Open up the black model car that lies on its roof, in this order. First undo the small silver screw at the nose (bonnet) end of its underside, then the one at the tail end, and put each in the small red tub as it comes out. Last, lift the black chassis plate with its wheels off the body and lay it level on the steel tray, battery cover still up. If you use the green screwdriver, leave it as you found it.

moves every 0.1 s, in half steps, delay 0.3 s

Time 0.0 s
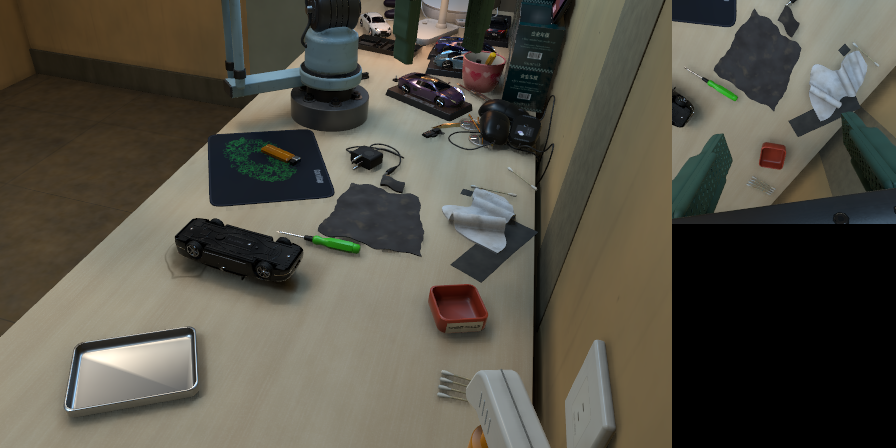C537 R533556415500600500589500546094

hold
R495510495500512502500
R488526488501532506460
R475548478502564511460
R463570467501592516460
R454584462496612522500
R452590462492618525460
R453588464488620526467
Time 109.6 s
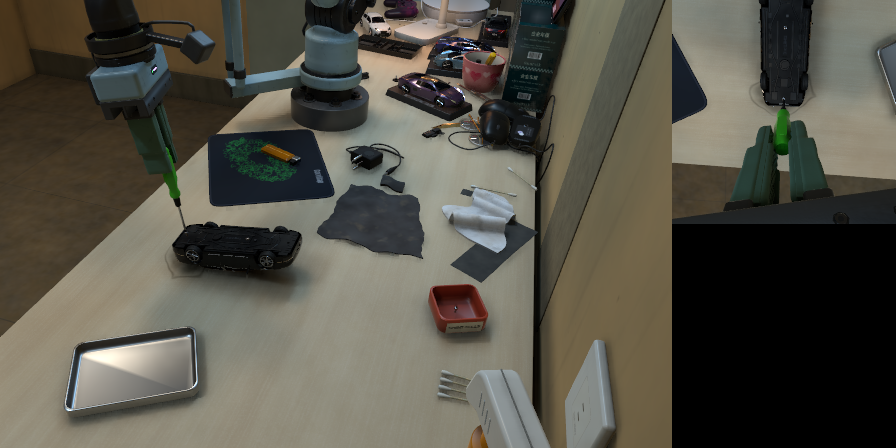C537 R450586393515599496500496400014

R500500500481370505500
R502500498481372505500
R502500500481370505500
R500502500481370505500
R500502500481370505500
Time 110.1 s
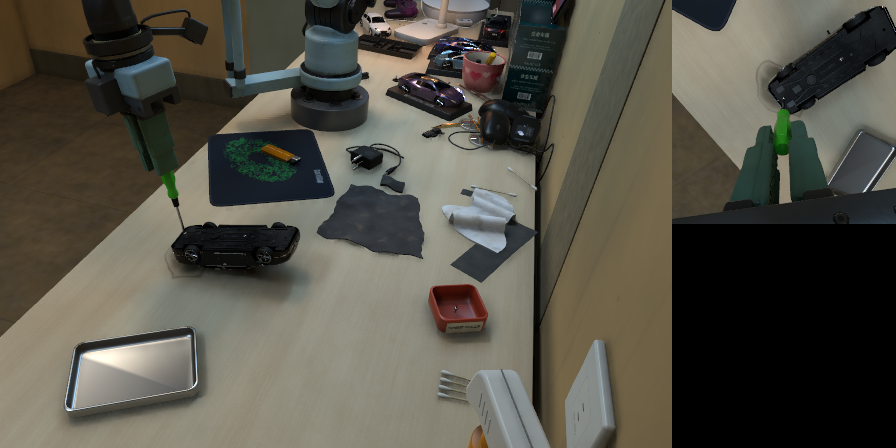C537 R450586393515599496583485446014

R500500500481370505500
R502500500481372505500
R500500500479370505500
R500500500481372505500
R500500500481370505500
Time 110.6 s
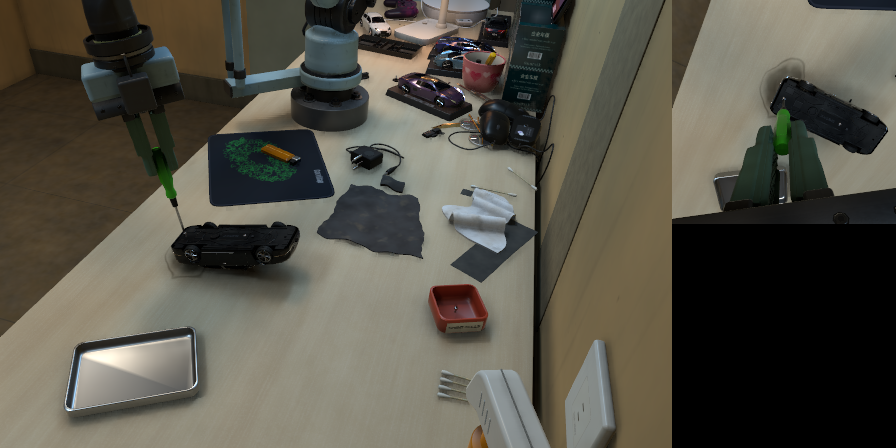C537 R450586393515599497587488548014

R500500500481370505500
R500502502481372505500
R500502502479372505500
R500500502481374505500
R502498498483392503500
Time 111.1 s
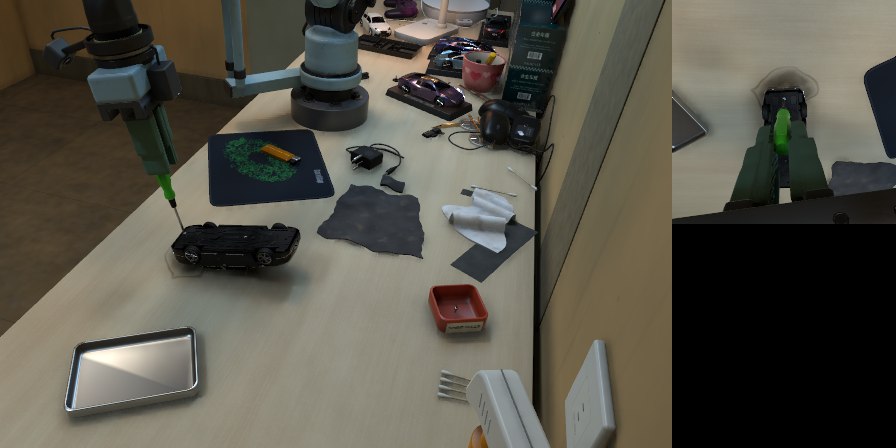C537 R450586393515599497500503600014

R504496499488420502500
R507494497494454501500
R508492499498480502500
R508492499
R506490499
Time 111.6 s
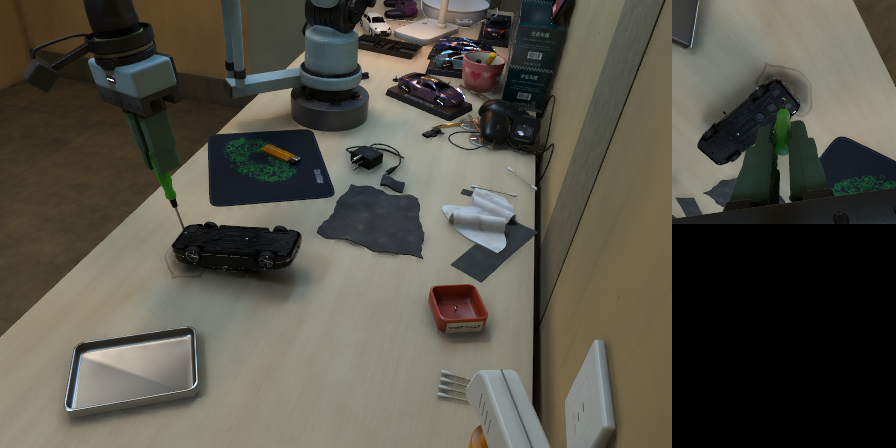C537 R450585393516599496424514564014

R502484498
R500480500500500500500
R500484500
hold
hold
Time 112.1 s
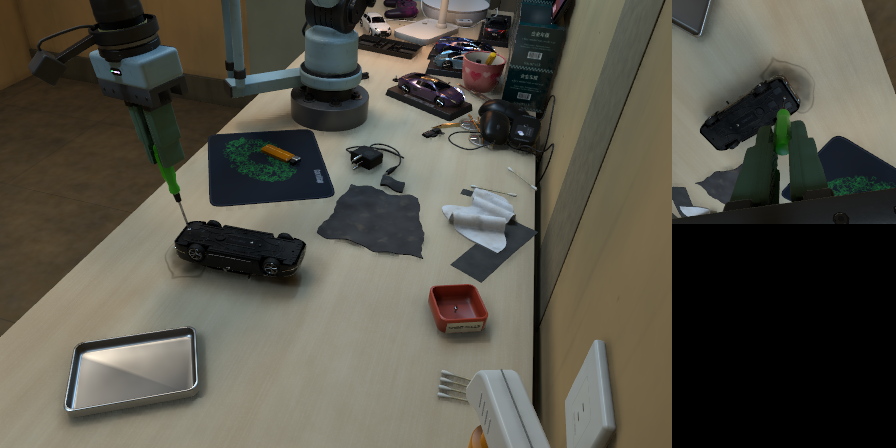C537 R452582393515599497421514560014

hold
R504492501502510500507
R510484502504528501500
R519484505510562504500
R529490507513594504500
R537498508515616507500
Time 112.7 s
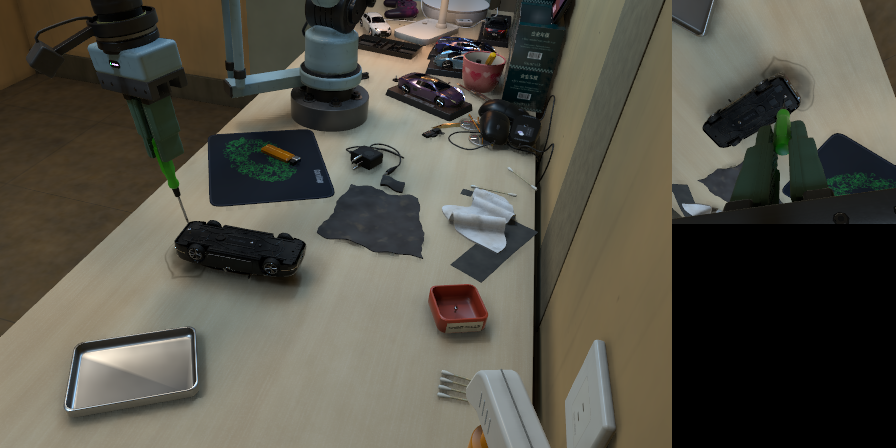C537 R452581393515599497422514562014

R541500509515624507500
R541500509515628509500
R539500509513628508500
R539502511509628508500
R539502511507630509500
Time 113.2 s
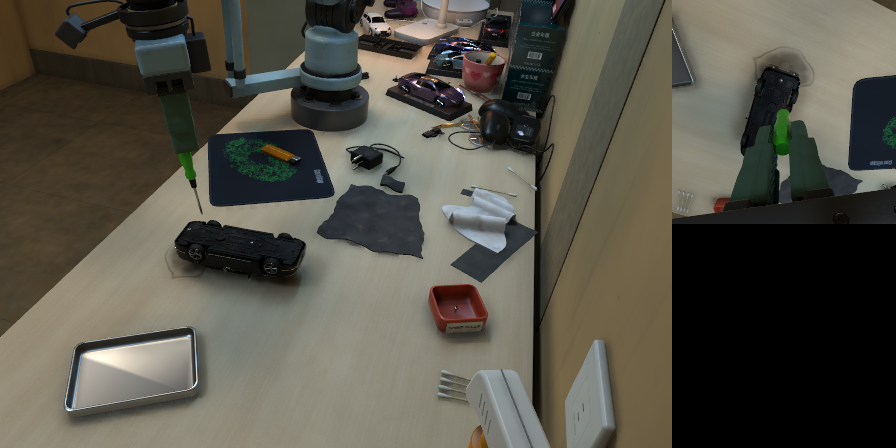C537 R459579394509600498484504599015

R539500511505630509500
R539500509504628511500
R539502509500628510500
R539502509498630512500
R539504511496630512500
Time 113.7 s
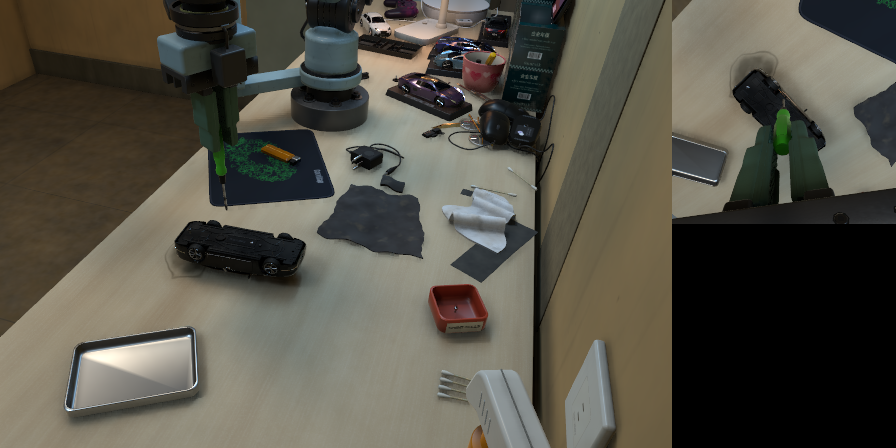C537 R468579396500600500578500562015

R539508511494628513500
R541516511492628513500
R539520511489626514500
R539524511488628514500
R539524511486626514500
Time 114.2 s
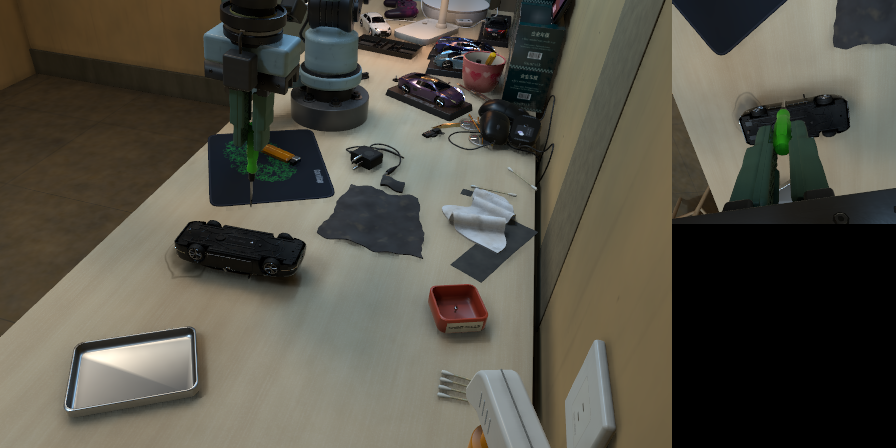C537 R477580399492600503593508463015

R539528511483626515500
R537530510483616515500
R530542505486588512500
R522554502491556507500
R521554497495526503500
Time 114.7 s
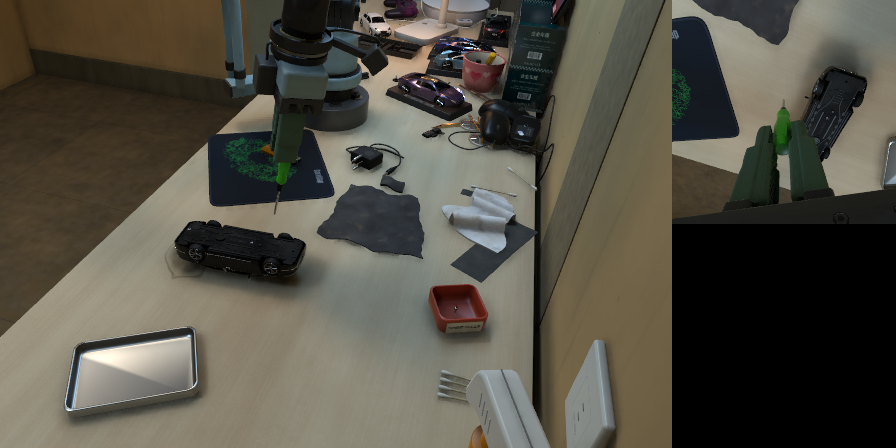C537 R487585401484599505515508401015

R527548494
R536542490
R540546488500500500507
R543552485
R543554485
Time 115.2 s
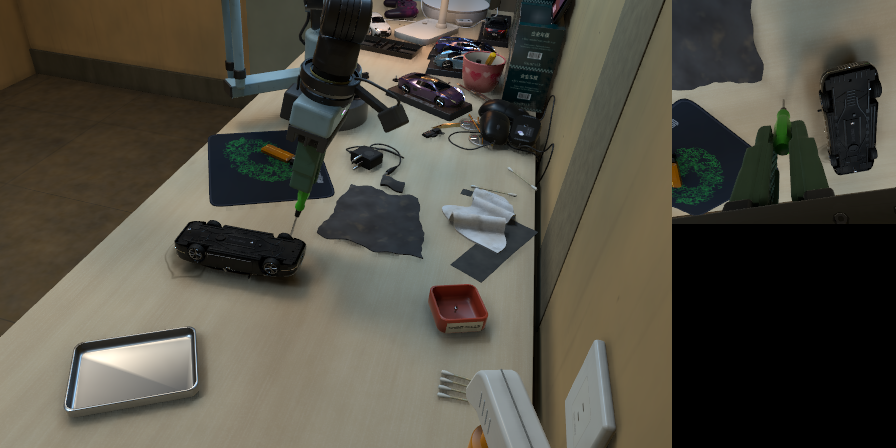C537 R493596401480598506471500404016

R538558488500500498507
R534560491
R523554494
R515542494
R509530497
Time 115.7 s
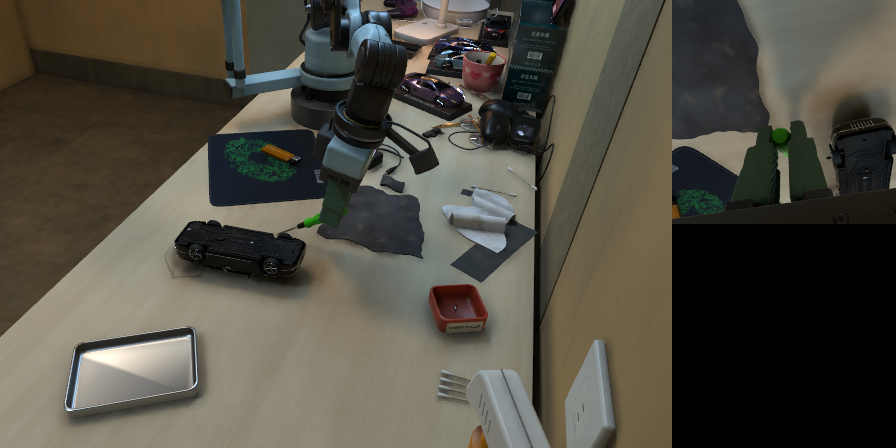C537 R503608398480598506470500404014

R506522499498500500510
R502512498498500500508
hold
hold
hold
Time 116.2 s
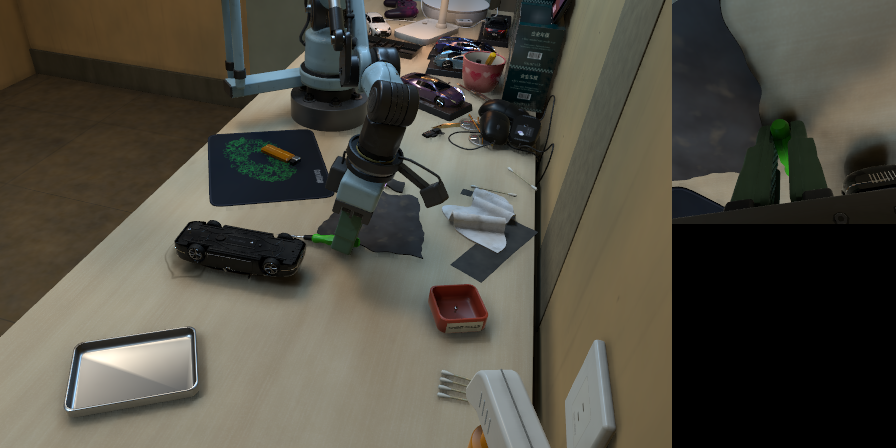C537 R507618397480598507470500405014

hold
R500486500
R498470500
R492446501502494498500
R482430499503484496491
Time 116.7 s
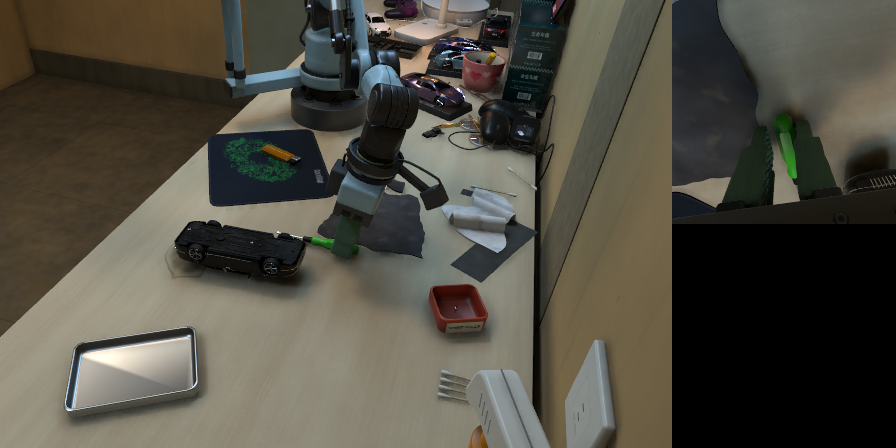C537 R507619397480598506470500405022

R456432495507458493500
R428446492510434489500
R400468490511412486500
R392486488511404484500
R387498487509398483500
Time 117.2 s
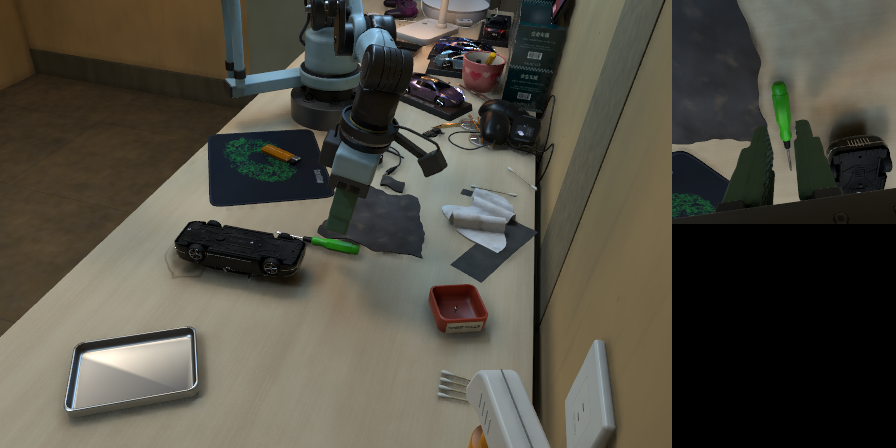C537 R503607397482598506481502402022

R389500486507396485500
R387500487504394487500
R385502487502392486500
R394502489500402488500
R416502490499422492500
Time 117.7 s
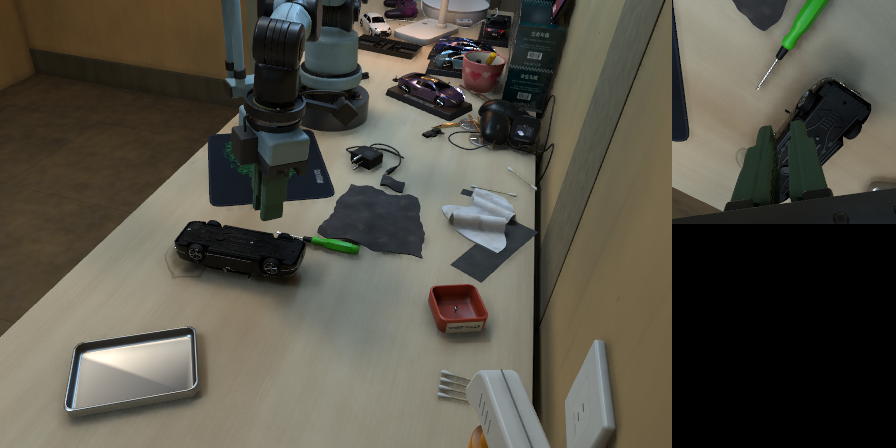C537 R478602394492600503556507417013

R448502493499450496500
R476502498500476498500
hold
hold
hold
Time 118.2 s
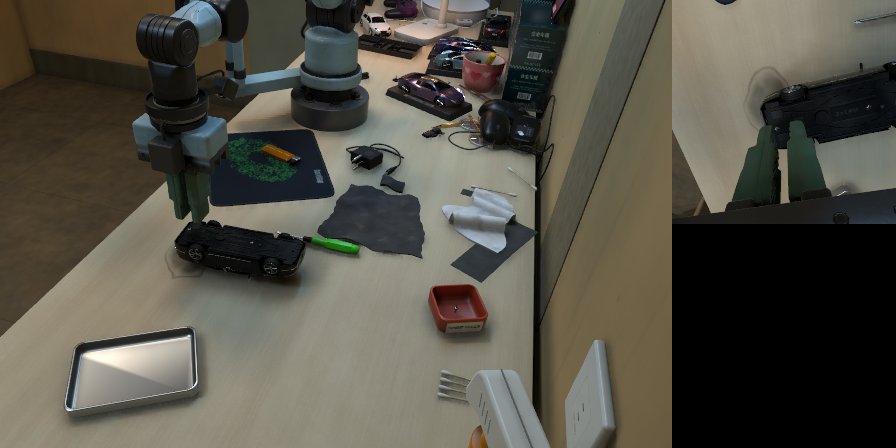C537 R456603392500600500596500473013

R500510500
R500520500
R500526500
R500524500
R500518500498500498500
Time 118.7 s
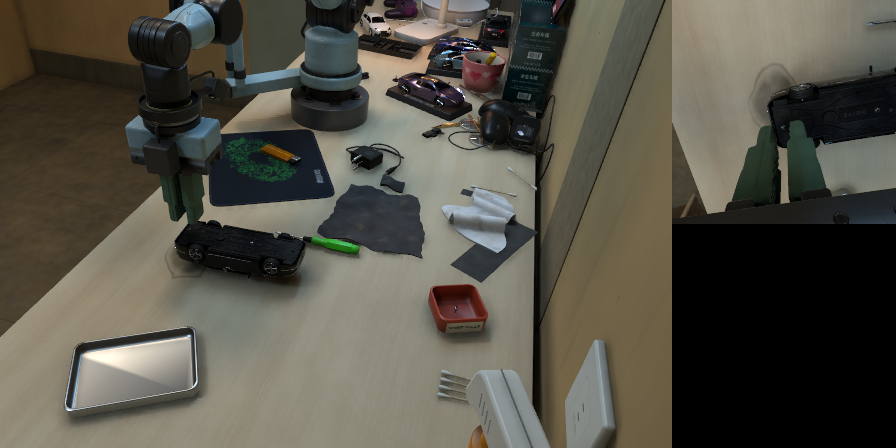C537 R455604392500600500597500476013

R500514500
hold
hold
hold
R500500500500500500497
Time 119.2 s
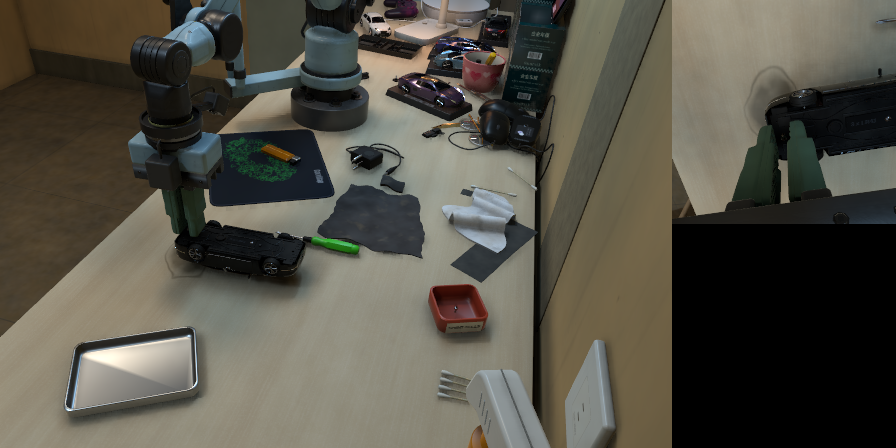C537 R455609392501600499597499476013

hold
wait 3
R500500500502500500497
hold
R500500500500500500497
hold
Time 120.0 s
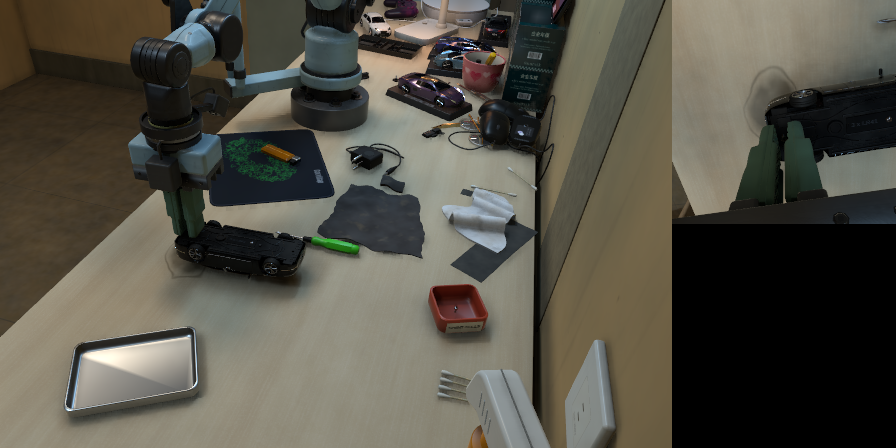C537 R455609392501600499597499476004

hold
R500500500500500500506
hold
hold
hold
hold
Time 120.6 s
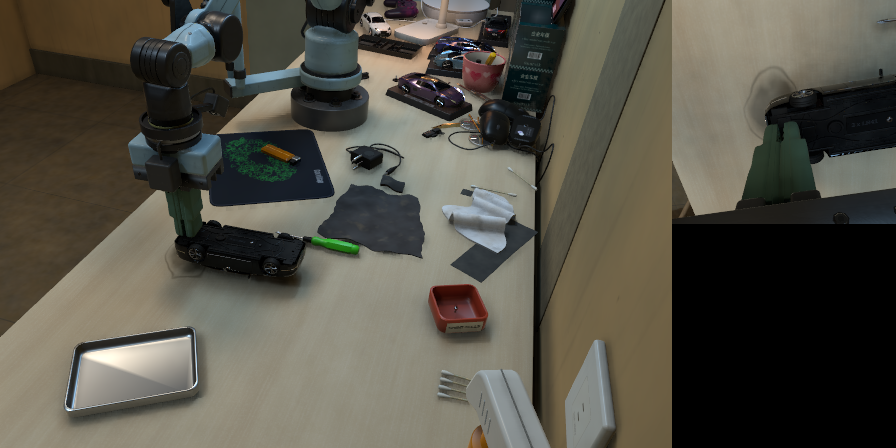C537 R455609392501600500597499476004

hold
R500498500
R500496500
R500492500
R500492500
R500492500
R500494500
hold
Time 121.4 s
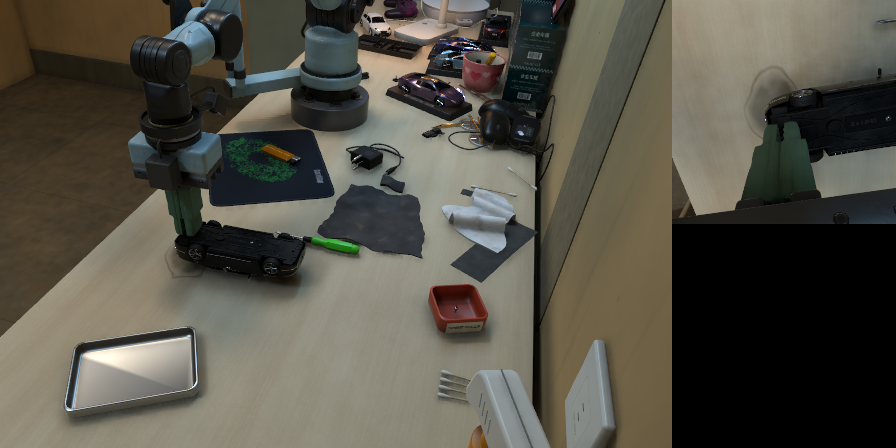C537 R455608392501600500597499476004

hold
hold
R508488499
R521476495500498500500
R558474483500492500500
R594482473500488502500
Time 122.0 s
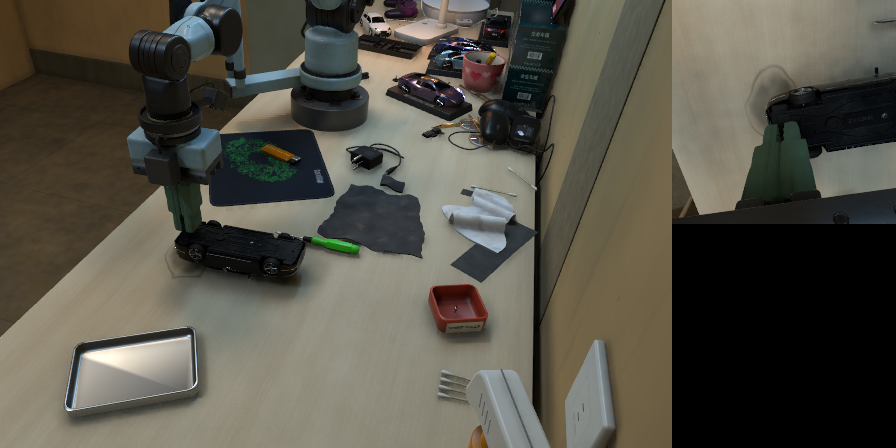C537 R455607392501600500597499476004

R623492466500486502500
R634498463500486500500
R638500460500484498500
R638500460500484498500
R638504460500484500500
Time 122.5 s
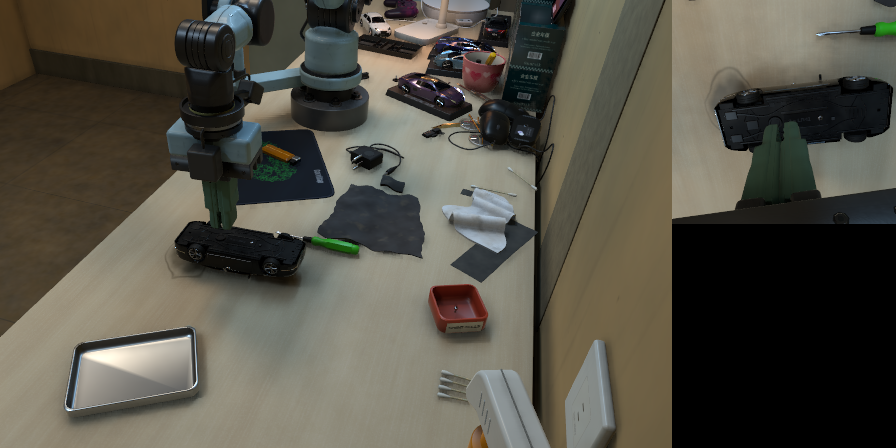C537 R471602387500600500598500483004

R638508460500484500500
R636514462498484500500
R638518460498484500500
R636520462498484500500
R634520461500484500500
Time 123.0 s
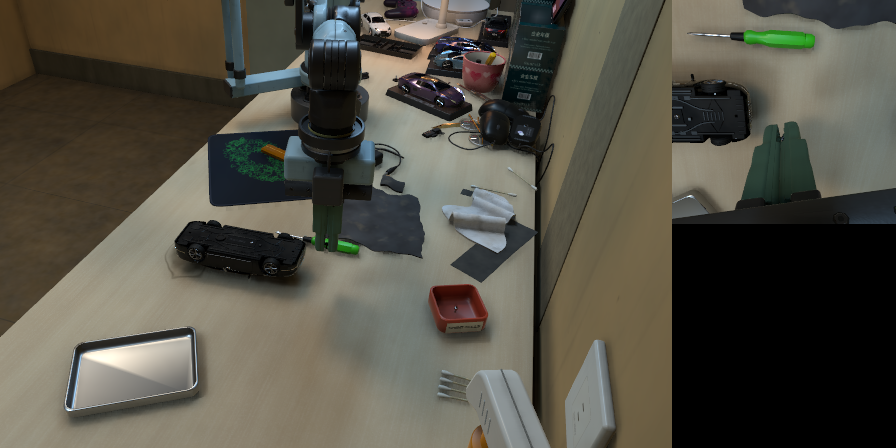C537 R504603378500600501600500495004

R611516468500488498500
R583514477500492498500
R545508487498496498500
hold
hold
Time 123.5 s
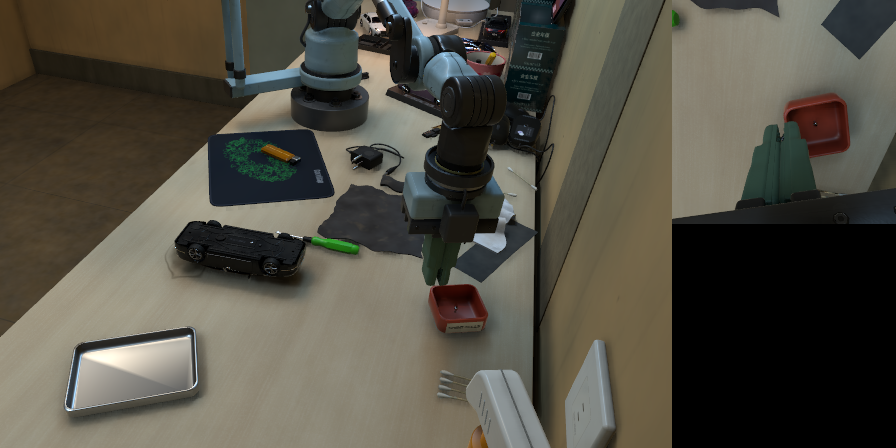C537 R535607369499600501600501508004

hold
hold
R500500500
R500506500500498500490
R500516498
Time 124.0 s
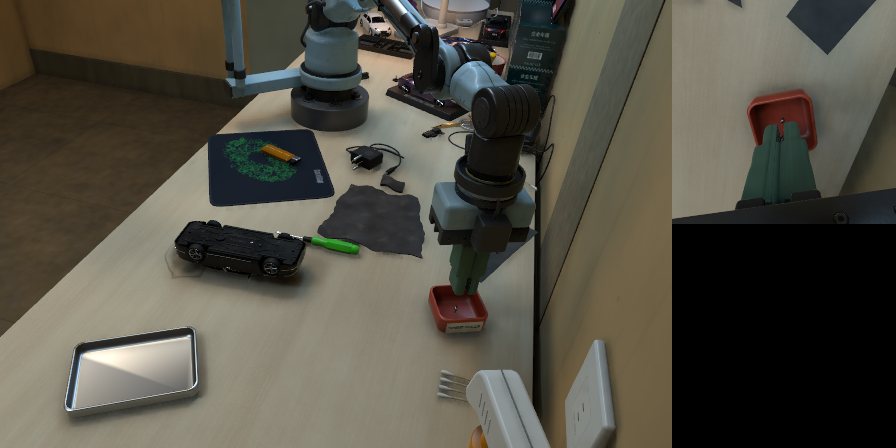C537 R541608368500600500599500510004

R500528498
R498536498
R498534500
R500524500
R500514500500498502510
R500508500500498502509
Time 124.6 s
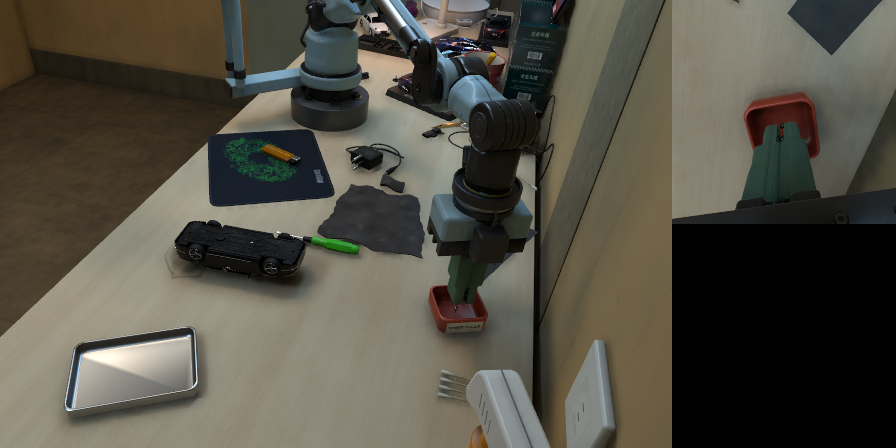C537 R541613367500600500599500511004

hold
hold
hold
hold
hold
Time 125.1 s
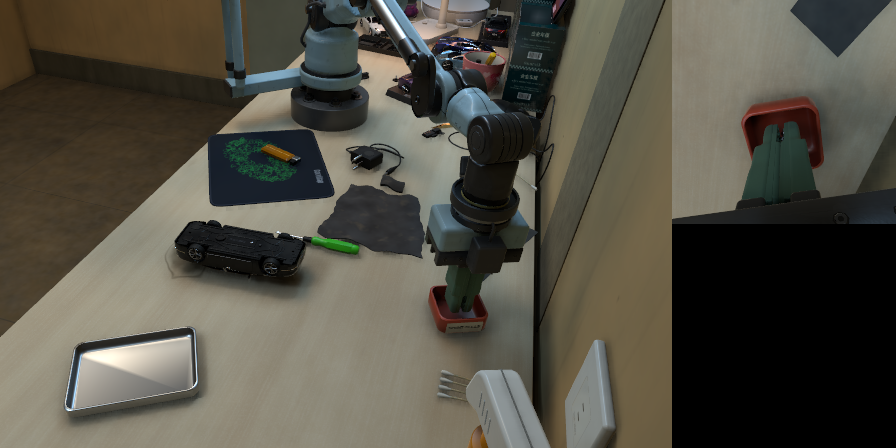C537 R541615367500600500599501512004

hold
hold
hold
hold
R500482500
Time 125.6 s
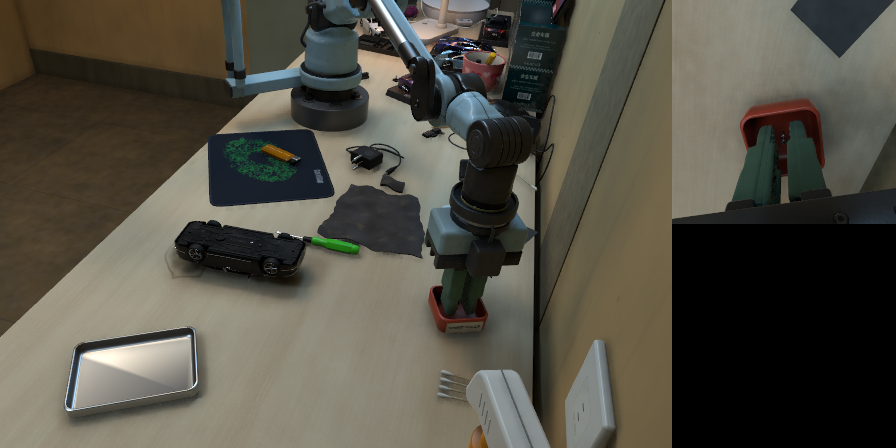C537 R541616367499600500599501512013

R496466501500498498540
R472452510499486494540
R440454518496470487540
R404462529491450478540
R379472535488436474540
